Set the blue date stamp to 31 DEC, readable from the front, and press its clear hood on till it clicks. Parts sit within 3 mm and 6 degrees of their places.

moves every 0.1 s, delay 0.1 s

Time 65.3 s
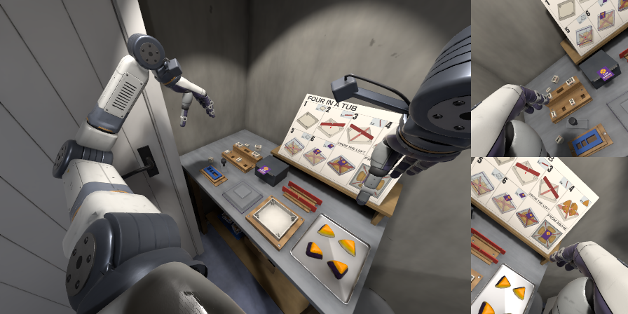C536 R566553309500600500573500568096t515488623i521606624m504606625r487607622l472604602e608517234 L468553384500600500427500432096t515512623i521394624m504394625r487393622l472396602e403562334

hold
B500500497
B500501489
B500503478
B500504467
B500505457
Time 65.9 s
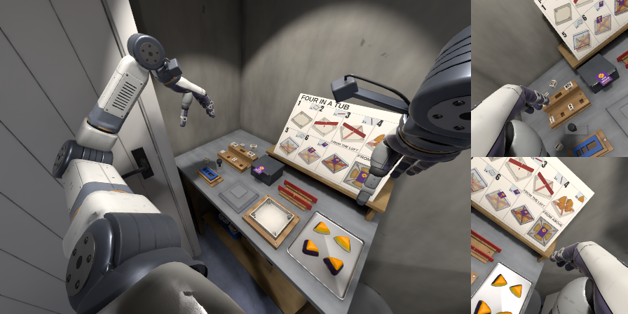C536 R566553309500600500573500568096t515488623i521606624m504606625r487607622l472604602e608517236 L468553384500600500427500432096t515512623i521394624m504394625r487393622l472396602e402562333

B500506447
B499508438
B499509431
B499509426
B498509422
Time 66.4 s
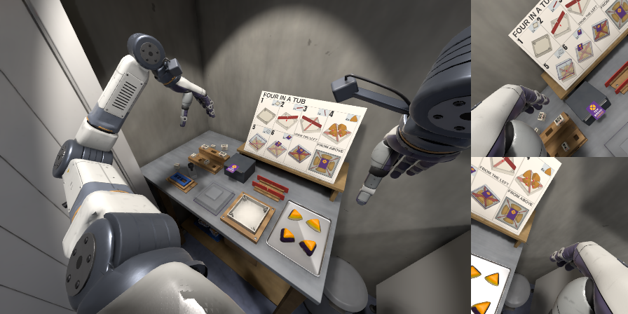C536 R566553309500600500573500568096t515488623i521606624m504606625r487607622l472604602e608517237 L468553384500600500427500432096t515512623i521394624m504394625r487393622l472396602e400562332

B497510420
B497510418
B496510419
B496509422
B495508426
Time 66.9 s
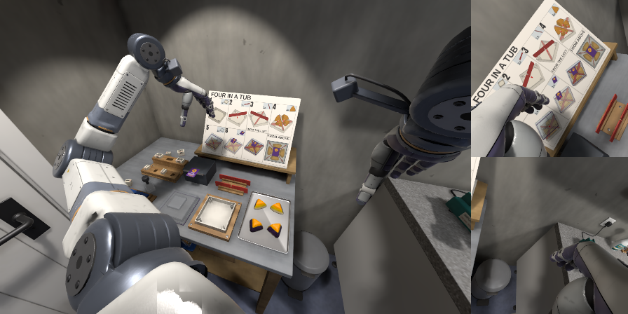C536 R566553309500600500573500568096t515488623i521606624m504606625r487607622l472604602e608517238 L468553384500600500427500432096t515512623i521394624m504394625r487393622l472396602e400562332

B495507432
B496506438
B496505445
B497504455
B497503465
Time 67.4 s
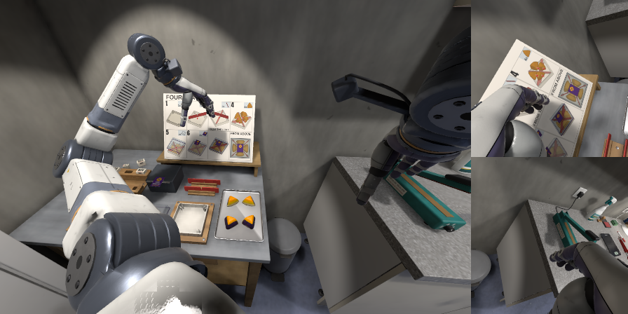C536 R566553309500600500573500568096t515488623i521606624m504606625r487607622l472604602e608517236 L468553384500600500427500432096t515512623i521394624m504394625r487393622l472396602e401562333

B498502476
B499501487
hold
hold
hold
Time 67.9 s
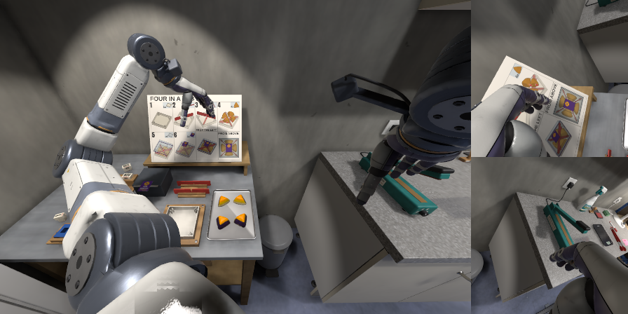C536 R566553309500600500573500568096t515488623i521606624m504606625r487607622l472604602e608517234 L468553384500600500427500432096t515512623i521394624m504394625r487393622l472396602e403562335

hold
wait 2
Li499500500m500507500r500502500
Li497500500m500533494r500520501l501508504
Li495500500m501555473r501551487l503537506
Li495500500m502551457r502562458l507561486
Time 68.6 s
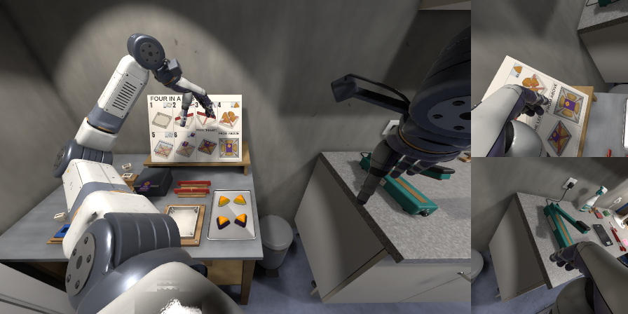C536 R566553309500600500573500568096t515488623i521606624m504606625r487607622l472604602e608517234 L468553384500600500427500432092t515512623i519394624m504416623r487406623l472401605e403562334

Lm502528461r502542447l506553460
Lm501508478r502515462l505527456
Lm500502492r501501486l501504474
Lm500500495l500500491
Lm500500496r500500498
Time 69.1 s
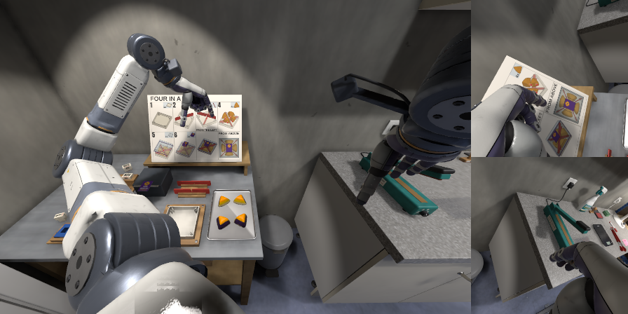C536 R566553309500600500573500568096t515488623i521606624m504606625r487607622l472604602e608517234 L468553384500600500427500432072t515512623i515395624m506457578r490460570l479462564e403562334

Ll500500498
Lr500500498l500500498
Lr500500498
Ll500500498
hold
Ll500499499
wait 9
L489506502t500496501i500508501
L476512503500499500500t500488502i500517502
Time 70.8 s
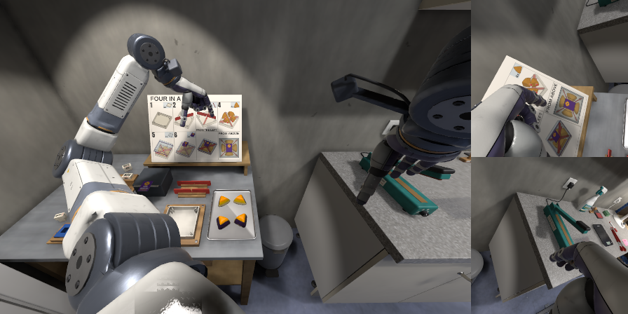C536 R566553309500600500573500568096t515488623i521606624m504606625r487607622l472604602e608517234 L468553384500600500427500432072t515512623i515395624m506456574r490460566l478461560e403562334

L461520505500497500500t500488501i500516501
L453524507500495500500t500487500i500513500
L448527508500492500500t500490500i500512500
L447527508500490500500t500489500i500511500e487522473
L446527507500488500500t500488500i500505500
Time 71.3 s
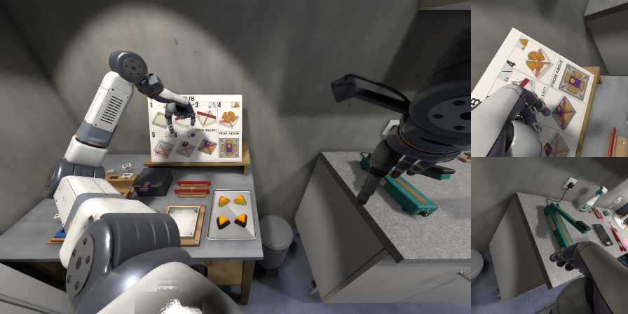C536 R566553309500600500573500568096t515488623i521606624m504606625r487607622l472604602e608517234 L450563387500600500431500427044t515495624i515417625m506456574r490460566l478461560e398572325

L445528507500486501500t500497500i500503500
L446528507500484501500t501485498i502517497m500500498r500499498l501500498
L447528508500483500500t500498500i500502500m501500500r500499500l501500500
L447527508500482500500i500499500m500500501e494514476
L446527508500481500500t500503500i499492501m500500501r500500501l500500501e494511477
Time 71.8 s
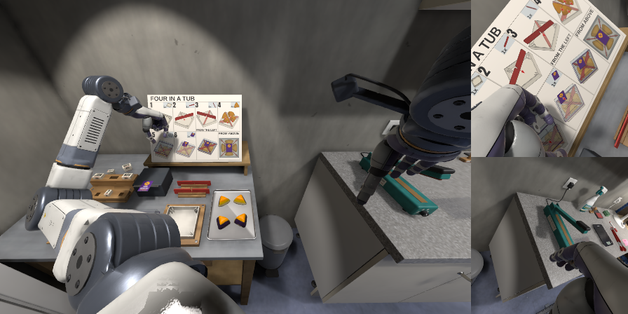C536 R566553309500600500573500568096t515488623i521606624m504606625r487607622l472604602e608517234 L423576390500600500451500413021t516480624i516432624m506457573r490460565l479461559e393582313

L446528508500480501500
L446528507500480501500t500499500
L446528508501481501500
L446527508501481501500e505515495
L446528508500482500500e506514499
